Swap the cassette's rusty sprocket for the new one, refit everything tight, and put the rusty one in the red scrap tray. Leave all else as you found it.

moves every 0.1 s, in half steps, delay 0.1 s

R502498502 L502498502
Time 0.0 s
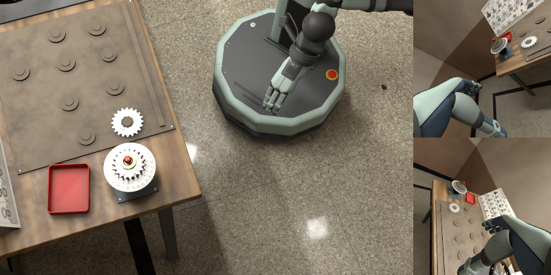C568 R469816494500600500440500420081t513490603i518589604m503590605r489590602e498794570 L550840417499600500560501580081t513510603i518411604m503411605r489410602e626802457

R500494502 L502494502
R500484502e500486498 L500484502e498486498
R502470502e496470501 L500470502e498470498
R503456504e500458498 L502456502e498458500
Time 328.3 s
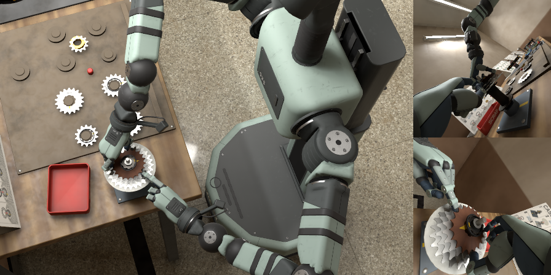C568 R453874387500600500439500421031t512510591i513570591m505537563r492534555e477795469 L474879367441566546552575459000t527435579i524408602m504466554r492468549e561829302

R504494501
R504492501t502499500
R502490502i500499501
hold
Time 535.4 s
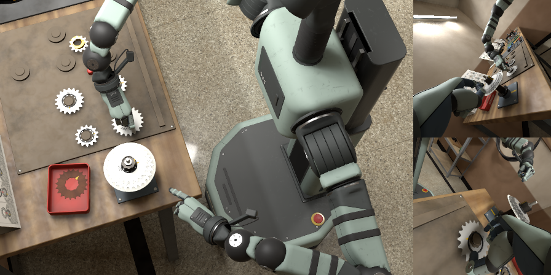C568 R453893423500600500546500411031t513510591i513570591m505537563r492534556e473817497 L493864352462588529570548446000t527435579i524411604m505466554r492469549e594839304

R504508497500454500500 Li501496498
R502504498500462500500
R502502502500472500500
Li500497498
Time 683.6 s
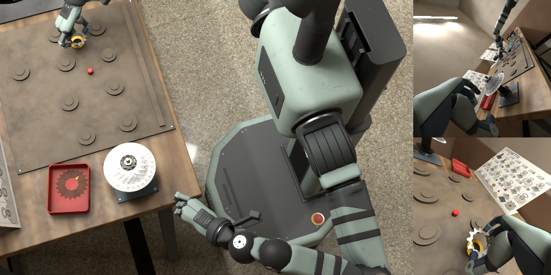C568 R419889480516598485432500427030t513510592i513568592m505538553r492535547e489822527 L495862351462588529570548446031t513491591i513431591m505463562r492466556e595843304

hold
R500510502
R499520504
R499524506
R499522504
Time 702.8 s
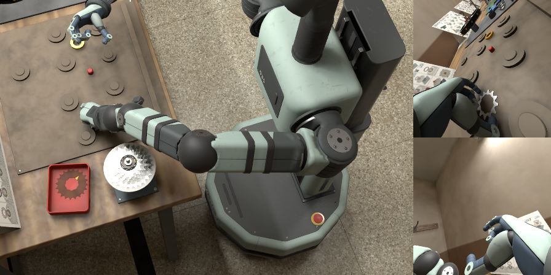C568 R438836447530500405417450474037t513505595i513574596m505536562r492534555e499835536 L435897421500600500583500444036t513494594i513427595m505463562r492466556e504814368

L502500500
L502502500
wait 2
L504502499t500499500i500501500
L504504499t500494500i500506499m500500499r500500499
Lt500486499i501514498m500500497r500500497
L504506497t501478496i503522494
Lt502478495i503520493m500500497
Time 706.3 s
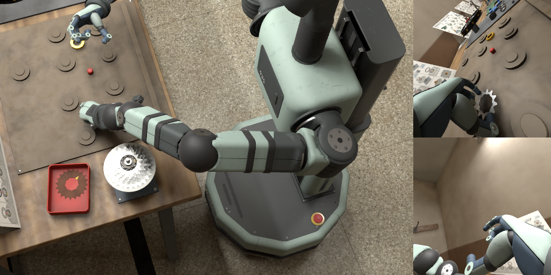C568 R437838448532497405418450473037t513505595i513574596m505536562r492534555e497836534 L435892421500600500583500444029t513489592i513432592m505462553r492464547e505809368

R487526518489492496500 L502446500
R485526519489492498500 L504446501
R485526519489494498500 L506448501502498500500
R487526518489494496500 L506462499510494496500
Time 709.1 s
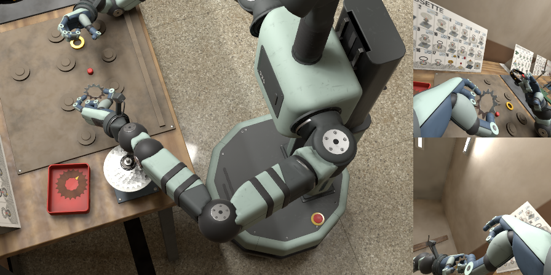C568 R429851458542478412417450473037t513505595i513574596m505536562r492534555e489856520 L438858424492533594594472517029t513489592i513432592m505462553r492464547e515824333

L508486501527480490500
L509486503527482490500
R505498495 L507486503525482490500
R512498474 L506488501521484491500
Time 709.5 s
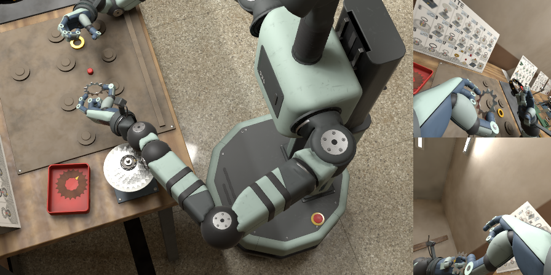C568 R429851458542478412417450473037t513505595i513574596m505536562r492534555e489856520 L439854425478511597588458524029t514489591i513432592m505462553r492464547e516830331

R518496450 L506490501517488493500
R522496438e496488503 L506492501513490496500
R524498435 L504494499510494496500
R526498435 L504496499506496497500
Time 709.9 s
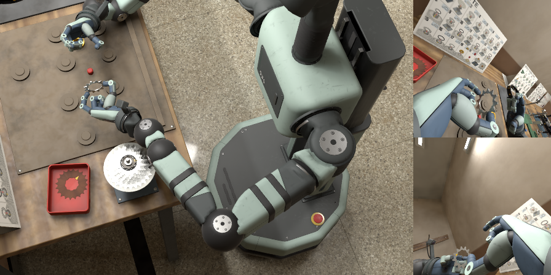C568 R433851448542478412417450473037t513505595i513574596m505536562r492534555e488853521 L440852426470501595583451527029t514489591i513432592m505462553r492464547e516832330

R524496437 L502498500502498500500
R523498440 L504498499
R518498450
R511496470
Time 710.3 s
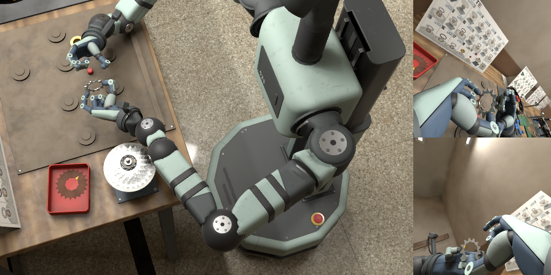C568 R437851436541478412417450473037t513505595i513574596m505536562r492534555e486852519 L440852426469500595582450527029t514489591i513432592m505462553r492464547e516832330

R507498491
L502498500t499493498
hold
R504498497
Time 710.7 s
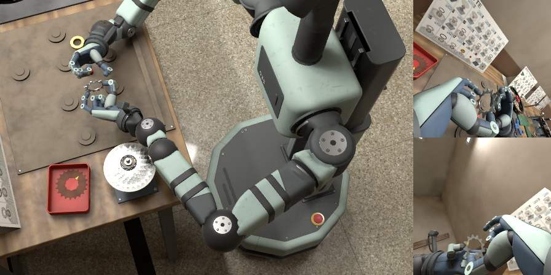C568 R438851432541478412417450473037t513505595i513574596m505536562r492534555e485851519 L440851426469500595582450527029t514488591i513432592m505462553r492464547e516832330

R504500489
R507502481
R507502481
R507500483
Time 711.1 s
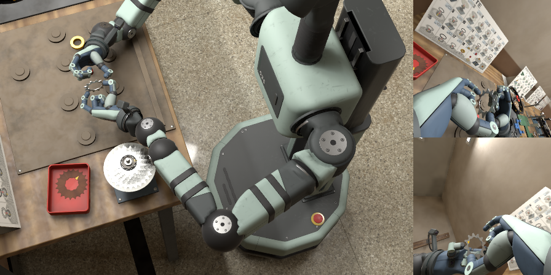C568 R438851430541478412417450473037t513505595i513574596m505536562r492534555e484852517 L440851426469500595582450527029t513488591i513432592m505462553r492464547e516832330

R508498485
R506498487
R506498487
R506498487
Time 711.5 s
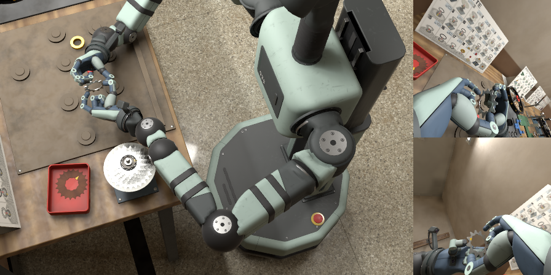C568 R439851427542478412417450473037t513505595i513574596m505536562r492534555e484852516 L440851426469500595582450527029t513488591i513432592m505462553r492464547e516832330

hold
hold
R504498499
hold
R504498497
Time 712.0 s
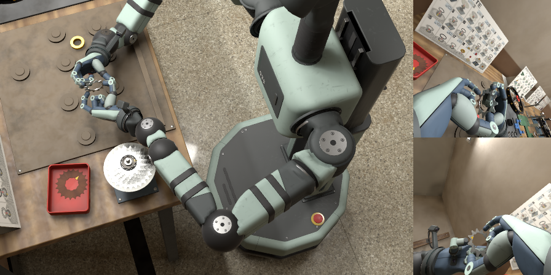C568 R440851426541479412417450473037t513505595i513574596m505536562r492534555e484852516 L440851426469500595582450527029t513488591i513432592m505462553r492464547e516832331

hold
R503498495
R503498493
R503496493
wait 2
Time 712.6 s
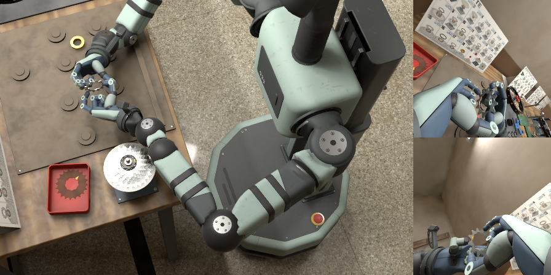C568 R440851425541478412417450473037t513505595i513574596m505536562r492534555e483852515 L440851426469500595582450527029t513488591i513432592m505462553r492464547e516832331

hold
Rt500503497i500496496
Rt500505496i500495495
Ri500495496
Rt500504498i499501501
Rt501503499i500502502
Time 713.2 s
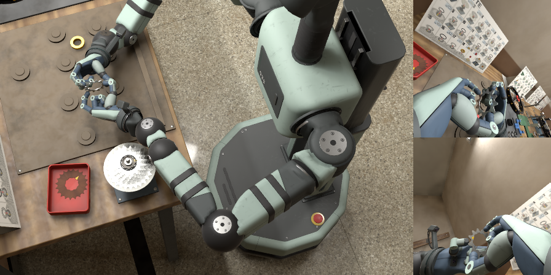C568 R440851425541478412417450473031t513510592i513570592m505536562r492534555e483852515 L440852426469500595582450527029t513488591i513432592m505462553r492464547e516832331

Rt500499500i500499499
Rt500501501i501495498m500500498r500500498
Rm500500497
Rt500503499i501495499r500500497
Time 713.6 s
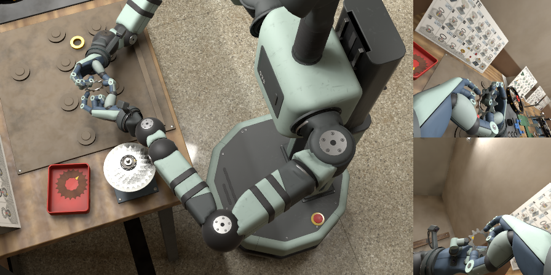C568 R440851425541478412417450473030t513510591i513569592m505536561r492534554e483852515 L440852426469500595582450527029t513488591i513432592m505462553r492464547e516832330

Ri500496499m500500497
Rt500503499m500500497r500500498
Rr500500498
Rm500500498
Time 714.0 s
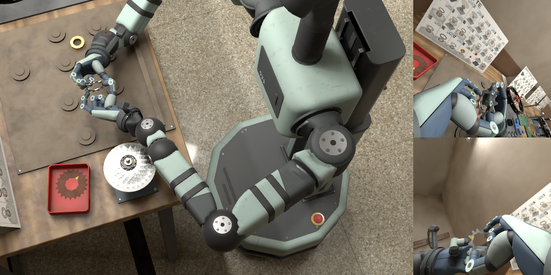C568 R440851425541478412417450473029t513511591i513568592m505537557r492534551e483852515 L440852426469500595582450527029t513488591i513431592m505462553r492464547e516832330

Rr500501498
hold
Rt500504499i501495499m500501499
Rm500501498r500501499
Rr500501498
hold
Rm500500499
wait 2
Lt500497499i501505499
L504498497t499500500i500501500
Lt500501500i500499500
hold
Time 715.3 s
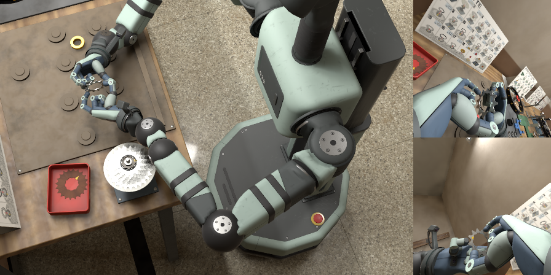C568 R440851425541478412417450473029t513511591i513569592m505538554r492536548e483852515 L440851426469500595582450527029t513488591i513431592m505462553r492464547e516832330

Lt500502500i500498501
Lt500504502i500496504m500501503r500501503
Lt500506504i500495505m500501506r500502505
Lm500502506r500502505
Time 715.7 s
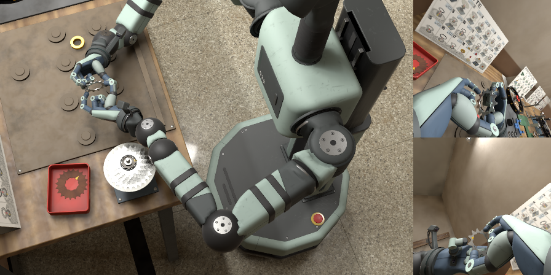C568 R440851425541478412417450473029t513511591i513569592m505538554r492536548e483852515 L440851426469500595582450527035t513492593i513427595m505463556r492465550e516832330

Lt500503503m500500505r500501505
Lm500500504
Lr500500503
hold
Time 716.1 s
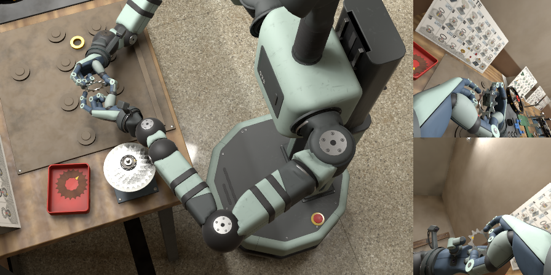C568 R440851425541478412417450473029t513511591i513569592m505538554r492536548e483852515 L440851426469500595582450527038t513495596i513425597m505464562r492466555e516832330

L505498491m500500501
L509498478
L513498469e519510477
L515498467e520506474
L513500466e520502476
